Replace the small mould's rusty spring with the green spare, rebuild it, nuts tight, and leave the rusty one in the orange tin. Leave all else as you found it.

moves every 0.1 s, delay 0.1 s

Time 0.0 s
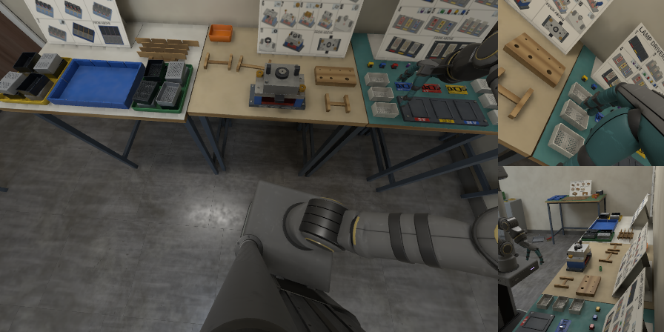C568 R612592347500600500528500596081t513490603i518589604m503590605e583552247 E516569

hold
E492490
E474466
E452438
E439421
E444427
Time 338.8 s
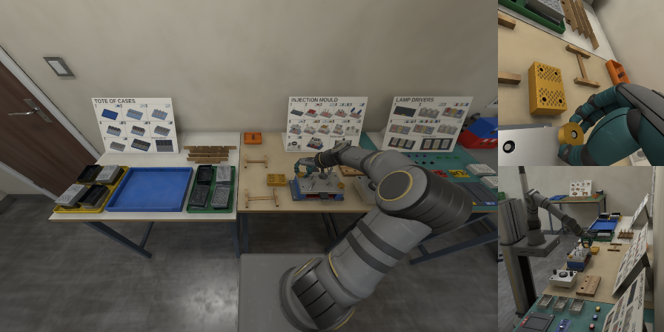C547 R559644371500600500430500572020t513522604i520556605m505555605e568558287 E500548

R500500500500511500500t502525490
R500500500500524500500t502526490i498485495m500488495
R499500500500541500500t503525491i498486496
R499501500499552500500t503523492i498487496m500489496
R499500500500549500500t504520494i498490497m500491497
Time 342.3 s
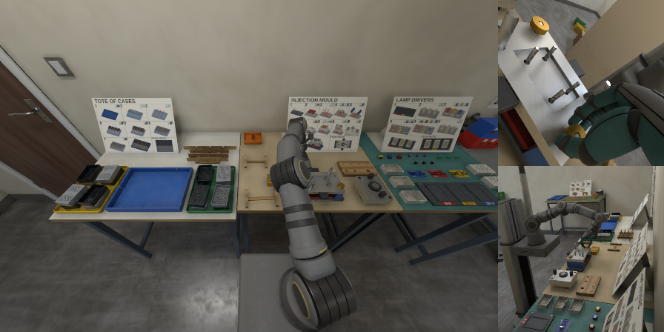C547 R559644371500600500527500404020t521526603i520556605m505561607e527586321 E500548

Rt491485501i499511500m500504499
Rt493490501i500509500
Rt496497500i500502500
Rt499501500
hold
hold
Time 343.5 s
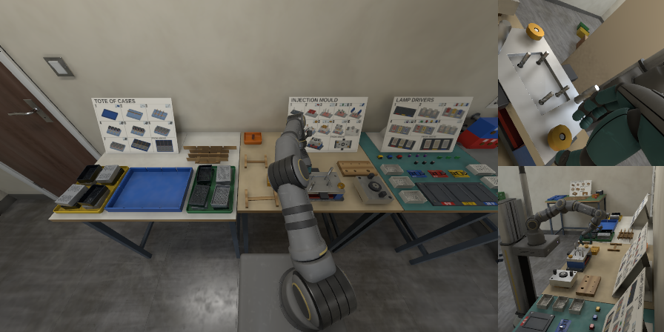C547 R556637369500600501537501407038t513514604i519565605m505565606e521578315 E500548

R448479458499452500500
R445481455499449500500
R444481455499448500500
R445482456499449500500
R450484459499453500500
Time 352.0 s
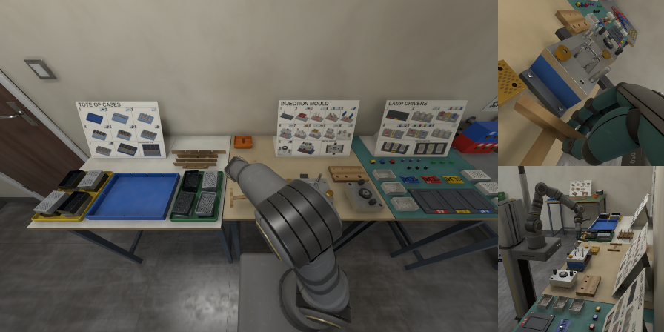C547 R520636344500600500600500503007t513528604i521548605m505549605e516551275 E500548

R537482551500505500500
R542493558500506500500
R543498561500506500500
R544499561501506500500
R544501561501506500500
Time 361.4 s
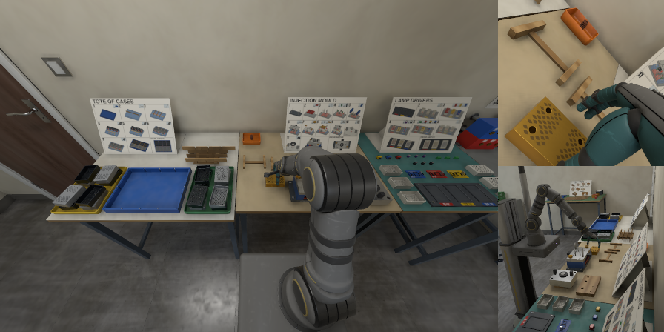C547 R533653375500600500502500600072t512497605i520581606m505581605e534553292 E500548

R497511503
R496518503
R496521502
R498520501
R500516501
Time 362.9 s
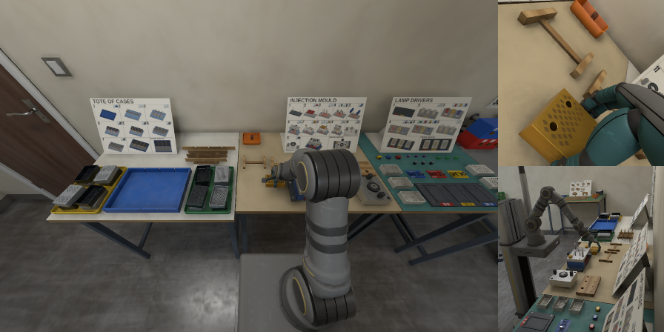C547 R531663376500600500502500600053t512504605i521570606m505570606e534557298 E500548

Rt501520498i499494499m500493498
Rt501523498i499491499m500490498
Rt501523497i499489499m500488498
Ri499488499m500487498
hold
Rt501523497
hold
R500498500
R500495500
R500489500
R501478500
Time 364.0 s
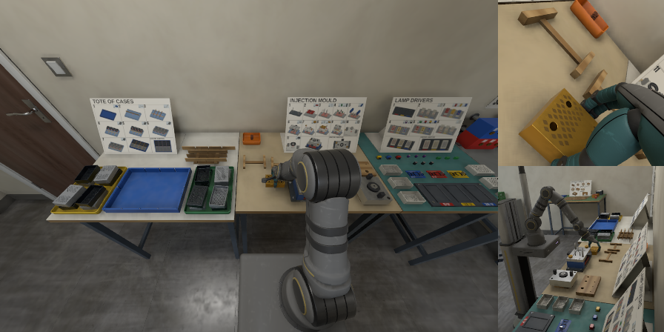C547 R531663376500600500502500600052t513506605i520571605m506570606e534556297 E500548

R501467500
R501456500
R501450500
R501448500
R502448500
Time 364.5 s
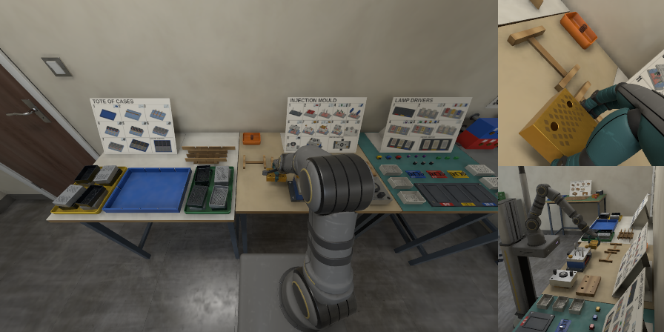C547 R531647376500600500502500600052t513506605i520571605m506570606e533551286 E500548

R508449500
R516452499
R531462498
R545474496
R556486494500499500500
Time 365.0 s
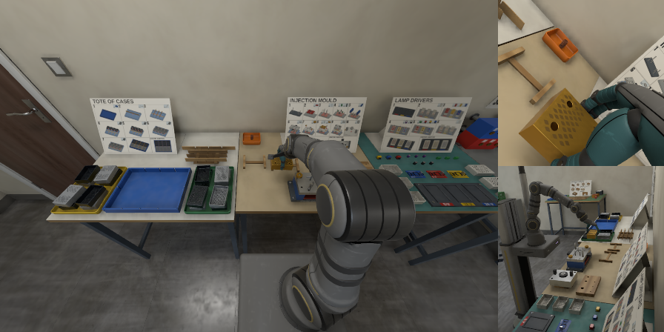C547 R538627375500600500503500600052t513506605i520571605m506570606e537547277 E500548

R560493491
R560497485
R558499478
R556502474
R551506473500499500500
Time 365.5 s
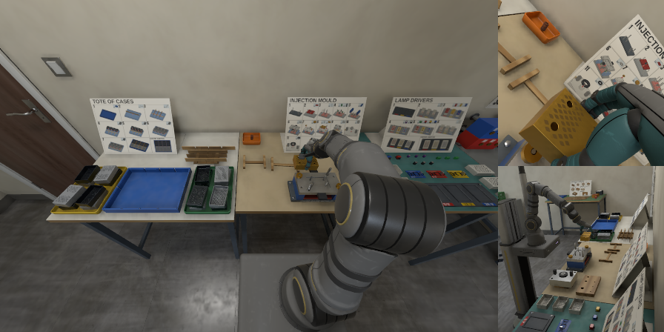C547 R563625369500600500502500600052t513506605i520571605m506570606e542547275 E500548

R539516479
R525524487
R512525494
R505518498500500499500
R501510499
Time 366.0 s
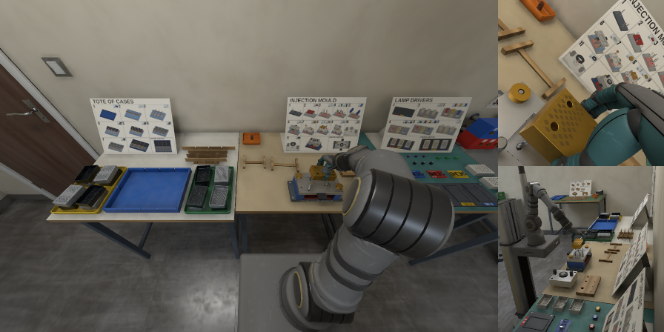C547 R577633362500600500501500600052t513506605i520571605m506570606e544548278 E500548

hold
Ri500490499m499488497
hold
hold
R500500501
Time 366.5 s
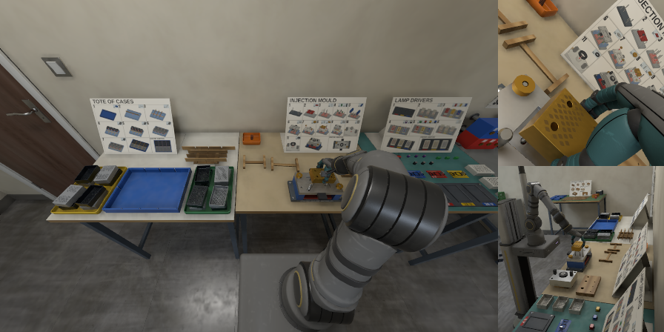C547 R577635361500600500501500600052t513506605i521570605m505570605e544548278 E500548

R500501501
R500503502499499499500
R499503501
R499503502499499498500
R499502501
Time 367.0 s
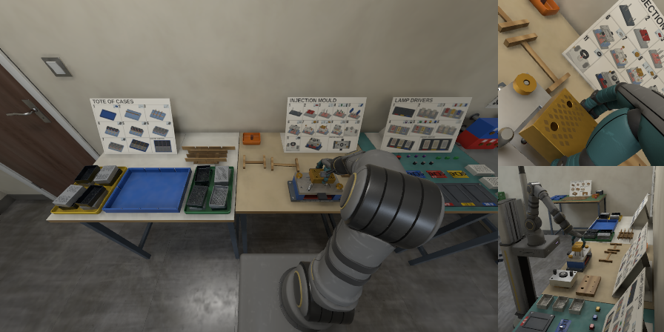C547 R576636362501600499500501600052t513506605i521570605m505570605e544548279 E500548

R500501501
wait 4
R501499500
hold
hold
R500500500
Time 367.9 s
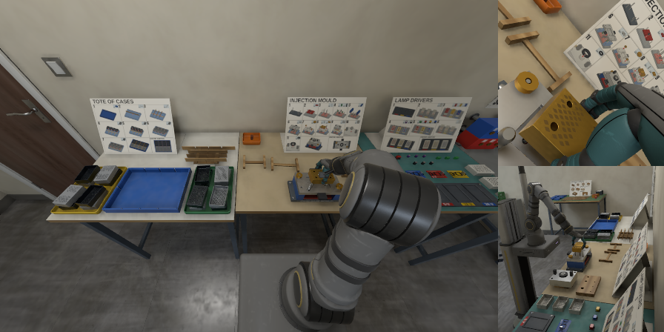C547 R576637362502600499500501600052t513506605i521570605m505570605e544548280 E500548

R500501500
R500502500
R500502500
R500503500
R500503500
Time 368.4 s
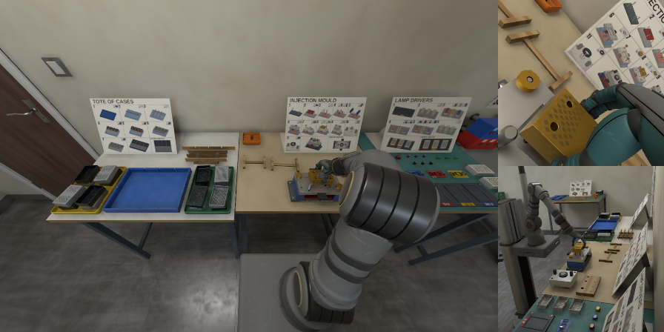C547 R576638362502600499500501600052t513506605i521570605m505570605e544549281 E500548

hold
R500502500
hold
hold
hold
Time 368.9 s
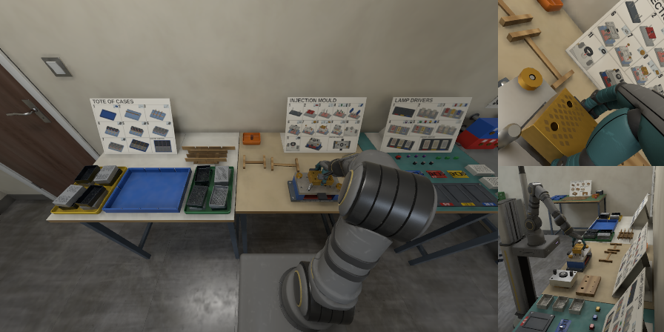C547 R576640362502600499500501600052t513506605i521570605m505570605e544549281 E500548

hold
R501502501500500499500
R501505501
R501508501
R501508500
R500506500
R499504500
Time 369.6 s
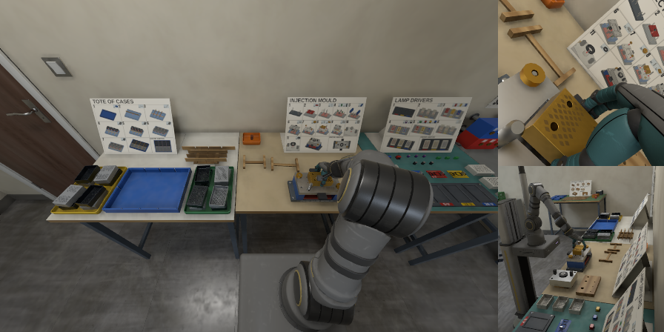C547 R577643362503600499500501600052t513506605i521570605m505570605e545549283 E500548

R500501501
R501500501
R502500501
hold
R501501499
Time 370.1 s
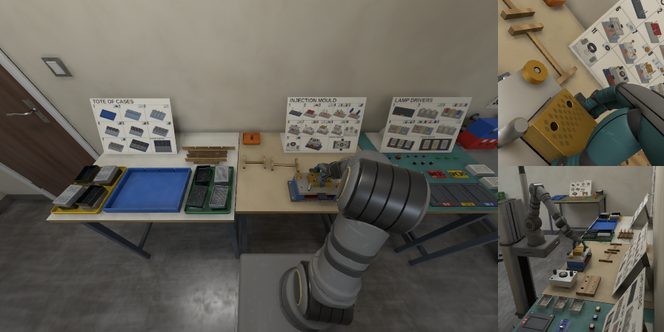C547 R577644363503600499500501600052t513506605i521570605m505570605e545550284 E500548

R500501498
R500501499
R500501500
R500501501
R500501501
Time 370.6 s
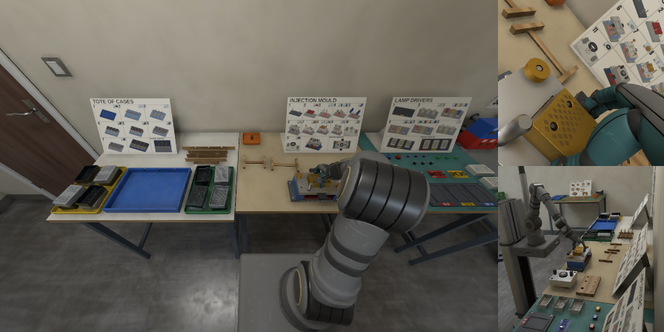C547 R577645362503600499500501600052t513506605i521570605m505570605e545550284 E500548

hold
R501500500
hold
hold
hold
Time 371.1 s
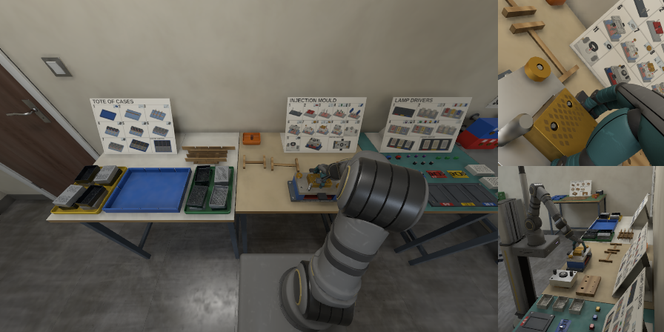C547 R577645362503600499500501600053t513505605i521571605m505571605e545550285 E500548

R500500500t500512499i500495500m500494499
Rt500499500i500499500m500499500
Ri500501500m500501500
Rt500499500i500502500m500502500
Rt500499500i500502500m500502500
Rt500498500i500503500m500503500
Rt500492500i500508500m500510500
Rt500493500m500510500
Rt500496500
Ri499502500m500505500
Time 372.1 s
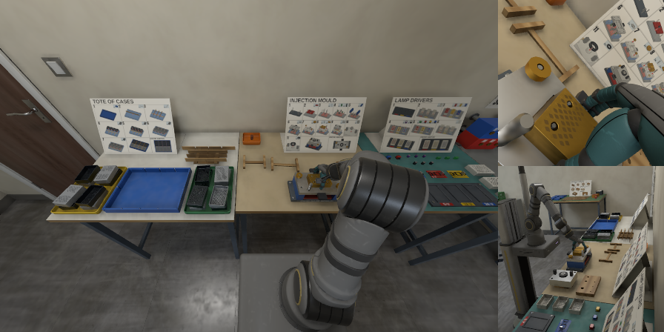C547 R577645362503600499500501600071t513497605i521580605m505581605e545550285 E500548

R501498500m500500499
R501494500m500498500
R500486500
R500478501
R500476501
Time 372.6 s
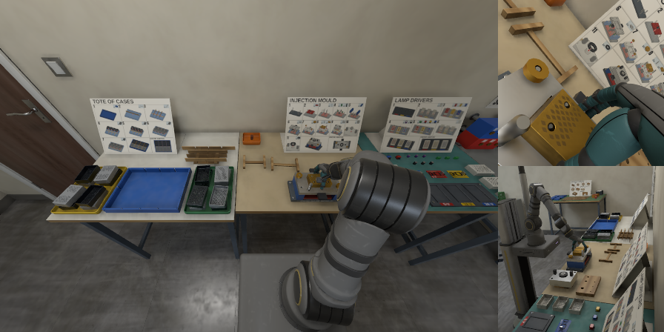C547 R577642362503600499500501600071t513497605i520581605m505581605e544549282 E500548

R500479500499501500500
R500486500
hold
R501497501500500500500
hold
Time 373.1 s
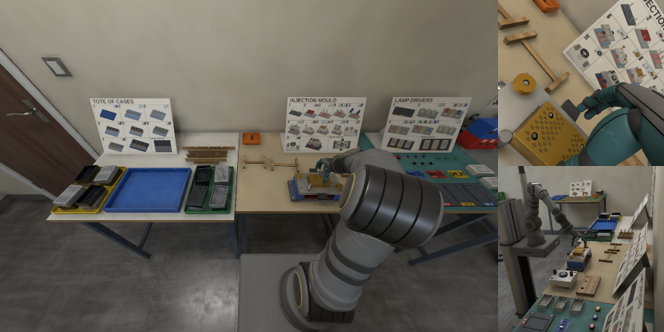C547 R577635362503600498501501600071t513497605i520581605m505581605e544548279 E500548

hold
hold
Rm500499500
Rt500498500i498502500m499488498
Rt500495499i496505499m499467485
Rt500493499i494507499m499461469
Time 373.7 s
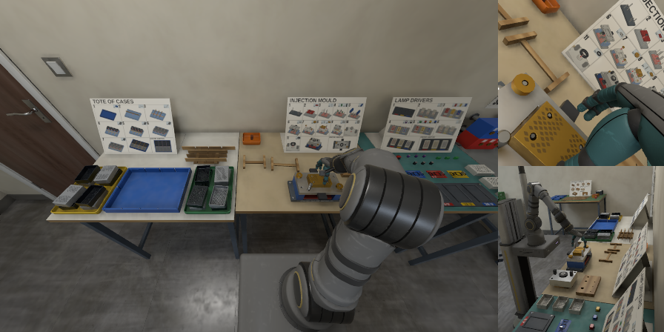C547 R577635362503600499500501600067t513496605i518583605m505568603e544548279 E500548

Rt500494499i495506499m500469460
hold
Rm501496489
Rm501499495
hold
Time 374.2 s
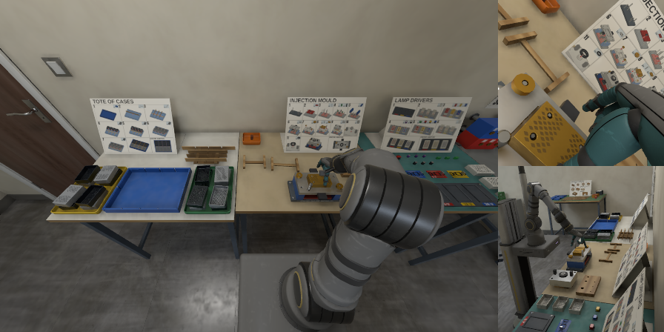C547 R577635362503600499500501600060t513490603i513588604m505537565e544548279 E500548

hold
hold
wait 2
R502494500
R505487500t500507501i499497501
R518482499t500512501i499492501
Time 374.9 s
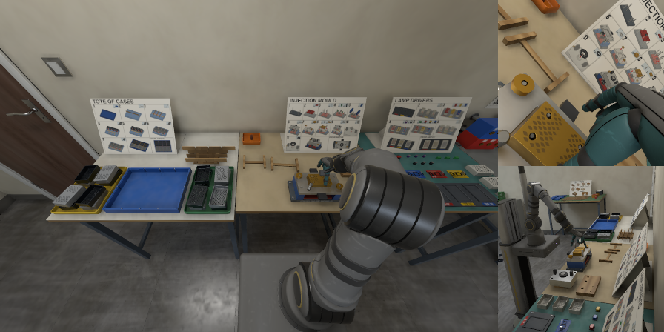C547 R577634362503600499500501600059t513491604i513587605m505537562e544548278 E500548

R533482498t500515501i499488501
R548487498500500501500t500512500i500489500
R554493498t500512500i500490500e511509524
R557498498501500501500t500506500i500490500
R558500497t500506500i500496500
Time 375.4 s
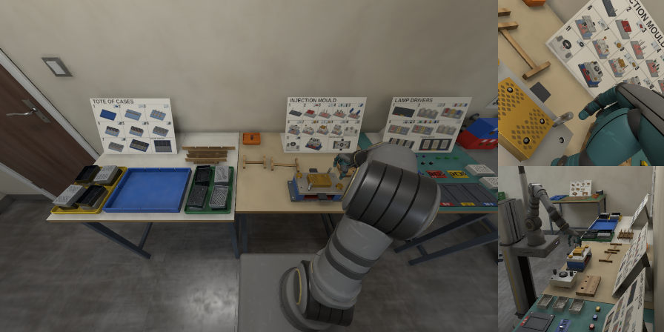C547 R596629361502600499500501600032t513509605i513571606m505537562e547550285 E500548

R559500497501500501500i500497500
R559500497i500498500
R558500497t501508499i501491499m500500499
R558501497t500501500i500499500m500499500
R557502497501500500500i500500499
